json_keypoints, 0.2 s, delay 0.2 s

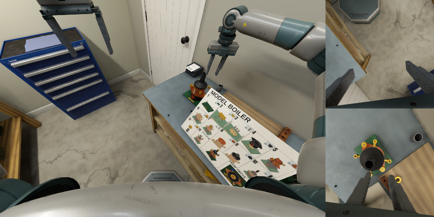R 688 -297 259, 1 0 -100, -17 -99 0, 44. L 567 277 442, 0 0 -100, -16 99 0, 128. Base. Camera 130 1 655, 59 0 -81, 0 -100 0
{"right": {"points": [687.1, -296.2, 379.3, 693.2, -265.3, 259.2, 682.6, -328.3, 259.4]}, "left": {"points": [566.9, 276.7, 562.3, 555.1, 349.9, 442.4, 578.3, 203.7, 442.2]}, "base": [0.0, 0.0, 0.000]}

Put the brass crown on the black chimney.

{"right": {"points": [632.0, -350.3, 310.7, 635.2, -316.9, 190.6, 628.6, -384.5, 190.8]}, "left": {"points": [566.8, 275.0, 562.8, 555.0, 348.4, 443.0, 578.2, 202.2, 442.6]}}
